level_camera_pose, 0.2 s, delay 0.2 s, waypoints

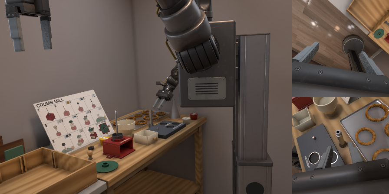R 47 417 1719, -57 71 -42, -59 1 81, 41. L -275 -7 691, 0 100 0, 19 0 98, 110. Base. Camera 539, -1 20 98, 100 6 0
R512604680443571458441501581041 L431498423500600500519500598110 B500500500

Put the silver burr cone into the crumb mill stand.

R511606679443571459442500581041 L431498422
